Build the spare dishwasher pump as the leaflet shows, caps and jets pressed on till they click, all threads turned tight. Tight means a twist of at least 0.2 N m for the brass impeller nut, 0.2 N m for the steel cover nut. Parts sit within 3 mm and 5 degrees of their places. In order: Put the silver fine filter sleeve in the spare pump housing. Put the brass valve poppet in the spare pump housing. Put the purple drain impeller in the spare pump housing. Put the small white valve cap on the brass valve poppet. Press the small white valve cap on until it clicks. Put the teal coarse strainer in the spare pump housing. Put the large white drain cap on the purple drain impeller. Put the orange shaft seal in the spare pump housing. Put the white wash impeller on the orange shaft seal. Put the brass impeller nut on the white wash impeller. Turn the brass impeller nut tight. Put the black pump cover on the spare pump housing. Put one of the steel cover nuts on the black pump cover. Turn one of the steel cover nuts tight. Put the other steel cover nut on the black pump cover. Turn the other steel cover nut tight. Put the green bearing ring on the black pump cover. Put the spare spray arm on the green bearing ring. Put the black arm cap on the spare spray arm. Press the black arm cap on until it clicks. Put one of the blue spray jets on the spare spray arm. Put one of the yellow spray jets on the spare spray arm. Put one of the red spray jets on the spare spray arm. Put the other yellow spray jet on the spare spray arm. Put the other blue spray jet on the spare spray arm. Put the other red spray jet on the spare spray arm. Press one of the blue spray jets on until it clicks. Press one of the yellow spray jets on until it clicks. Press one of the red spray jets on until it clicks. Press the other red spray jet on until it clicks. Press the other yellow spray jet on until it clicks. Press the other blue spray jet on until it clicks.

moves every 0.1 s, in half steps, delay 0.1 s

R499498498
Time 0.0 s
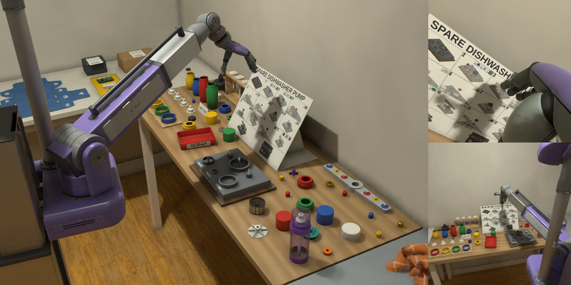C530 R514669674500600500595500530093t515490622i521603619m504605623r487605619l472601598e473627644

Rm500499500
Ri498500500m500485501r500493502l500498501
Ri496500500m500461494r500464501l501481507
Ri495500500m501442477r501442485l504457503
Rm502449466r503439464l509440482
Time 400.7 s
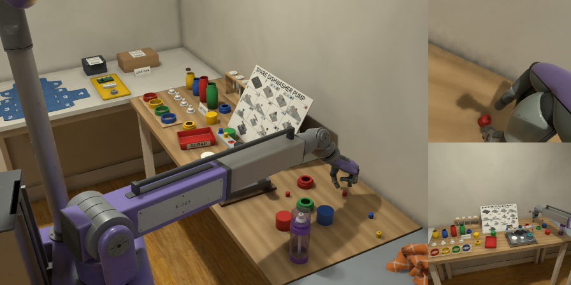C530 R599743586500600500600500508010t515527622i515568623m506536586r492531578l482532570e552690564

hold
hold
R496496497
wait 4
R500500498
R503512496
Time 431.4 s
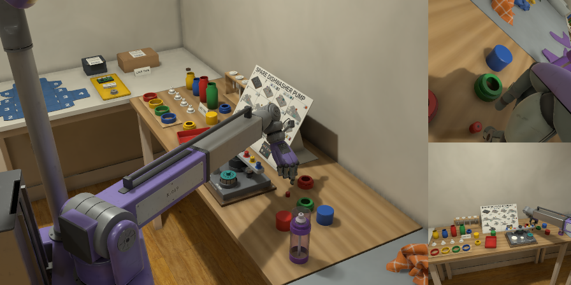C530 R552739588500600500542500409010t514527622i515568623m506536587r492531578l481532571e522688591

R500516500500500500500
R498502498
hold
hold
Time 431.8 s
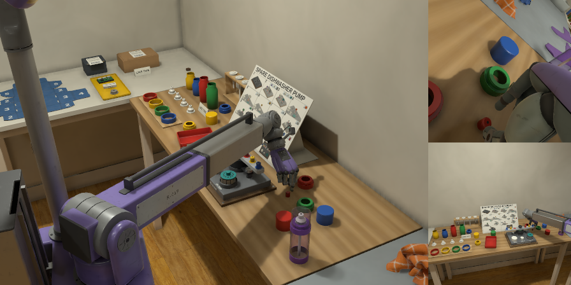C530 R552743588500600500542500409010t514527622i515568623m506536587r492531578l481532571e522690591

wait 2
R496512499
R494528499t500501500
R494534499t500505500i500496500
R498528498
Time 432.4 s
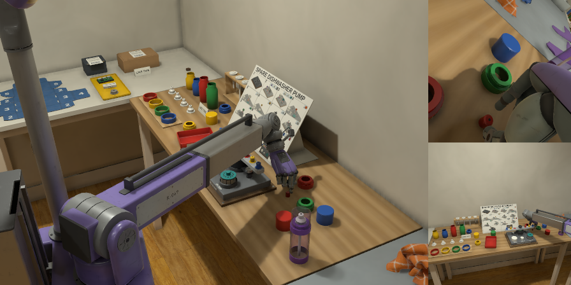C530 R551747588500600500542500409009t515528622i515568623m506536587r492531578l481532571e521694591

R500516498t500504500
R500506498t500504500i500496499
R498498498t501504500i501495499
Rt500504500i500498500
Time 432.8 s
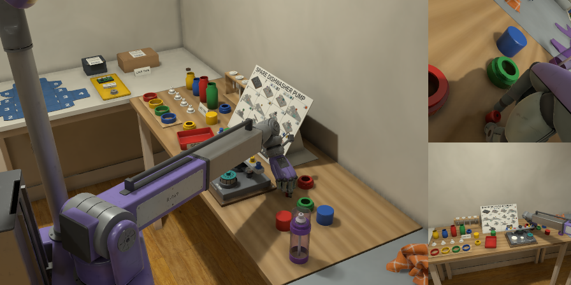C530 R551750588500600500542500409001t515533622i516563622m506536587r492531578l481532571e521696591

Rt500500499i499505501
Rt501504498i500501500m500499498r500500498l501500499
Rt501511496i501492498m500498496r500499496l501499496
Rt501511497i501489498m500498496l502499496
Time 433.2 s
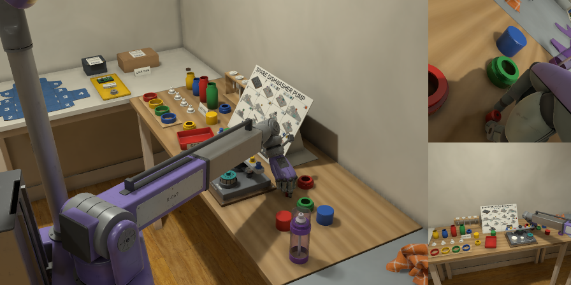C530 R551750588500600500542500409000t515536621i515564622m506536586r492531578l482532570e521696591

Rm500498496r500499496l502499496
Rm500498496r500499496l502500496
Rt501510497i502489498m501499496r500499496l501499496
Ri501491498m501499496r500499496l501499496
